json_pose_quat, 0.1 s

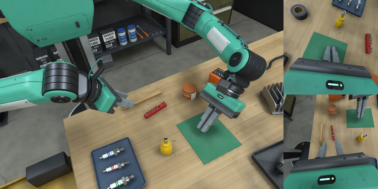R 575 149 996, -16 63 -76, 97 26 1, 30. L 700 339 913, 17 -62 -77, -96 -27 0, 6. Camera 978 110 1429, -68 15 -72, 33 94 -12
{"right": {"position": [0.575, 0.149, 0.996], "rotation": [0.274, -0.570, -0.745, -0.214], "gripper": 0.030}, "left": {"position": [0.700, 0.339, 0.913], "rotation": [0.208, 0.749, -0.568, 0.272], "gripper": 0.006}}

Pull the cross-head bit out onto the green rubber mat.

{"right": {"position": [0.574, 0.148, 0.996], "rotation": [0.274, -0.569, -0.746, -0.212]}, "left": {"position": [0.701, 0.340, 0.909], "rotation": [0.207, 0.749, -0.568, 0.272], "gripper": 0.000}}
